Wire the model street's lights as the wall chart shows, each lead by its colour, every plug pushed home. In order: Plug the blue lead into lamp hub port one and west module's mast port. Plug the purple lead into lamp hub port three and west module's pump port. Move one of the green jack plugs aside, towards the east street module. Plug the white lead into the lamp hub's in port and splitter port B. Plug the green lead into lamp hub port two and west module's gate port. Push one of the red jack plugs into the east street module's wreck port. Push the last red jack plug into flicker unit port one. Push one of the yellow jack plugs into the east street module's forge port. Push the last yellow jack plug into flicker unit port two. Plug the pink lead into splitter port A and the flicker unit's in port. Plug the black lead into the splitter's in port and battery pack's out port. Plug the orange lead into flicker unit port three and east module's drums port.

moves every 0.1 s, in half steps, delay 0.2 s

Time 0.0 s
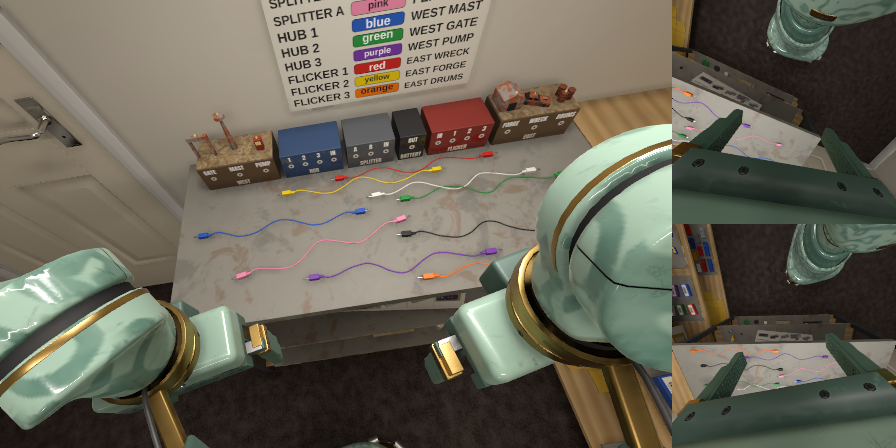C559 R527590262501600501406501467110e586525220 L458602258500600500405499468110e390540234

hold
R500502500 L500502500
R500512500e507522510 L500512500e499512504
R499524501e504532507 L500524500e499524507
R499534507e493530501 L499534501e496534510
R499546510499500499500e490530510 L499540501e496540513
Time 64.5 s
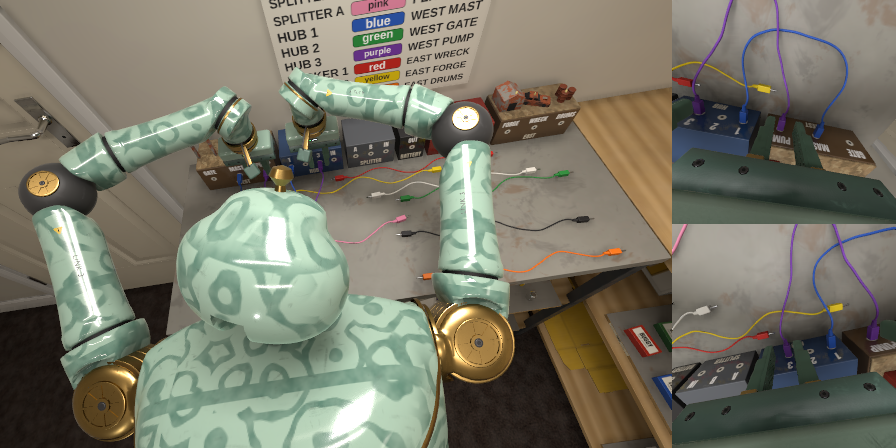C559 R473657381500600509401501488026e540602346 L438655376498598517401500488026e382595321

hold
hold
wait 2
B500497500
B499489500
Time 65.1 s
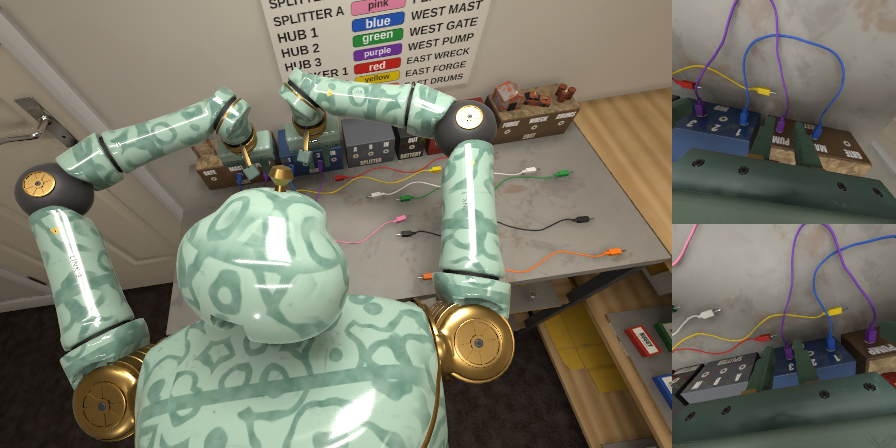C559 R474656380500600509401501488026e541602345 L438655375498599517401500488026e382595321

L503498497500502500500 B498477500
B497464499
L504498499500500500500 B497454499
B496447500
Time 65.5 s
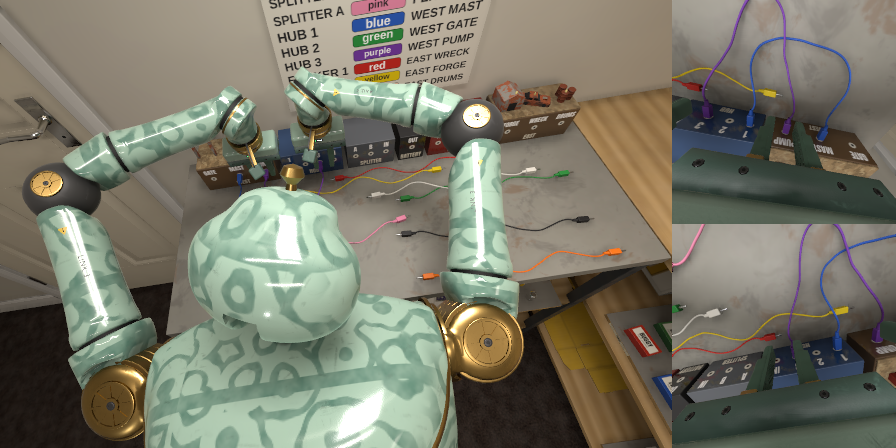C559 R480656380500600509401502488026e550602346 L445655375498599517401500489026e392595321

B495443500
B495441500
B496444499
B496449499
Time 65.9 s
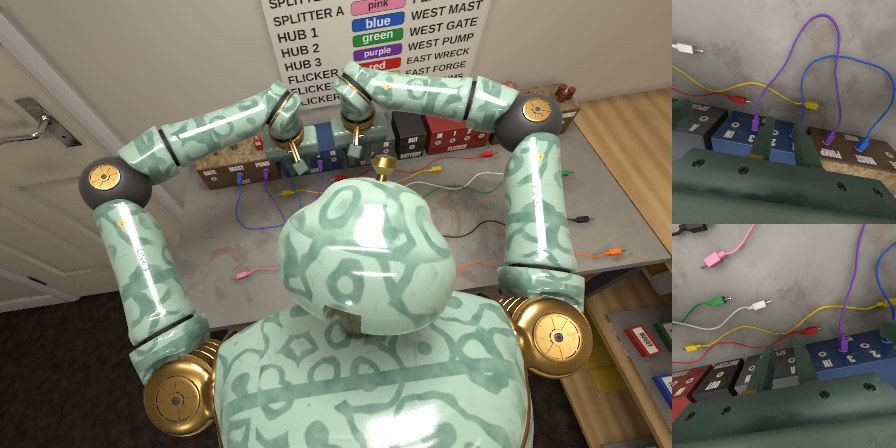C559 R501656381500600509401501488026e568602347 L466655376498599517401500489026e410595322

B497458499
B498469500
B498481500
hold
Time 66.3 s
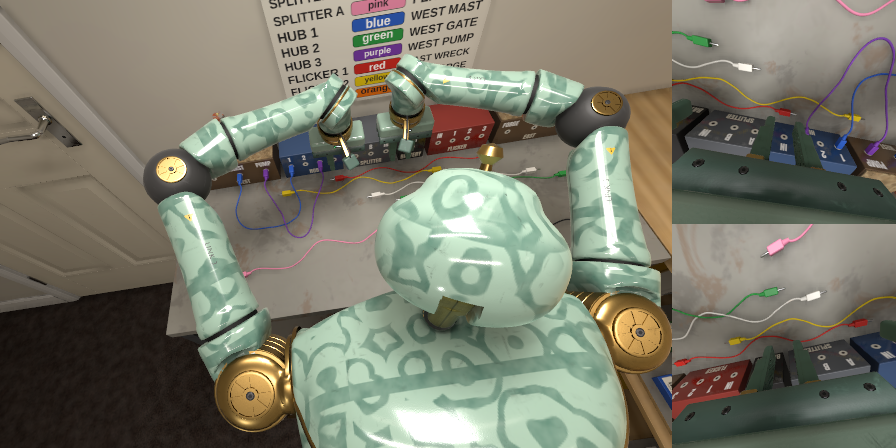C559 R524656383500600509401501489026e591602348 L489655377498599517401500489026e432595324

hold
hold
hold
hold
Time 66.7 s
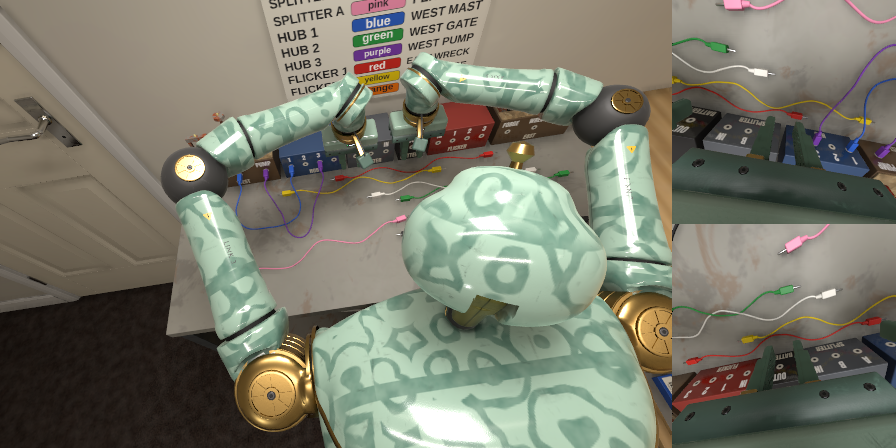C559 R528656383500600509401501488026e595602348 L493655378498599517401500489026e437595324

hold
R516498493 L503498494
R534496489 L509496492
R554494486 L511494489
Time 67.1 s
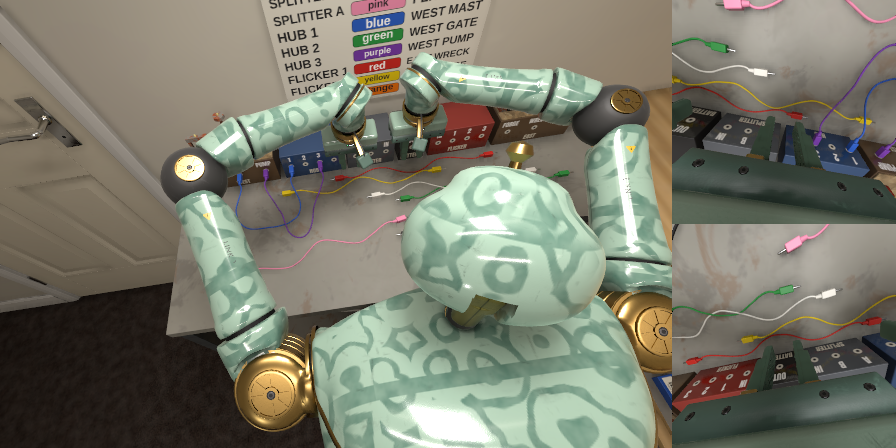C559 R529656383500600509401501489026e595602348 L493655378498599517401500489026e437595324

R567494485 L513494487
R578496485500504500500 L516496487500496500500
R585496487500508500500 L518498490500492500500
R588498489499514499500 L518498490500486500500
